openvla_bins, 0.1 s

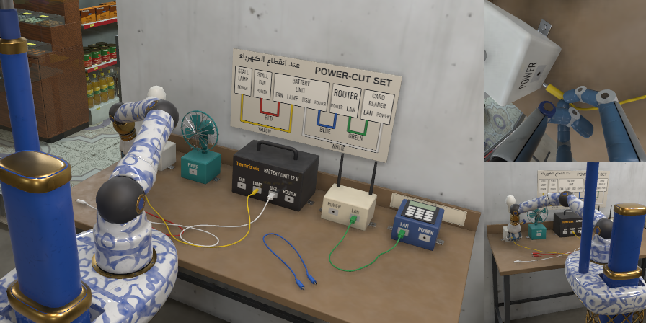R -380 14 1909, 13 70 70, -42 68 -60, 13, tips 0 28 100, 8 1 135, -8 1 135. Base. Camera 894, 4 -90 -43

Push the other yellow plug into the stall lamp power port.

130 127 129 124 129 130 0 128 128 128 128 128 128 128 128 128 128 128 128
